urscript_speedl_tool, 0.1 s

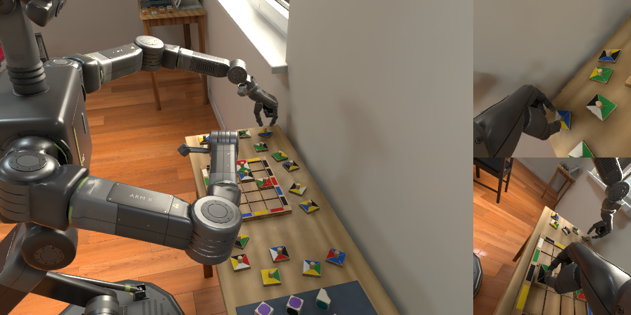R -58 723 893, 0 100 0, -5 0 100, 1, tips 15 36 125, 16 58 126, 6 44 65, -10 43 57, -22 41 52. L 101 730 1227, 0 100 0, -100 0 4, 11, tips 15 -29 125, 15 -66 126, 6 -44 74, -10 -40 66, -22 -39 59. Base. Camera 781, -1 58 81, 100 1 0

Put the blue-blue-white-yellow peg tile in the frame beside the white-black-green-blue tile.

speedl(in_tool([-0.001, 0.003, 0.026, 0.00, 0.00, 0.00]), a=5) # right
rq_move(255) # right
set_thumb([0.000, 0.000, 0.000]) # right
set_index([0.000, 0.000, 0.000]) # right
set_middle([0.000, 0.000, 0.000]) # right
set_ring([0.000, 0.000, 0.000]) # right
set_little([0.000, 0.000, 0.000]) # right
speedl(in_tool([-0.002, 0.000, 0.038, 0.00, 0.00, 0.00]), a=5) # left
rq_move(225) # left
set_thumb([0.000, 0.000, 0.000]) # left
set_index([0.000, 0.000, 0.000]) # left
set_middle([0.000, 0.000, 0.000]) # left
set_ring([0.000, 0.000, 0.000]) # left
set_little([0.000, 0.000, 0.000]) # left
set_base([0.000, 0.000, 0.00])
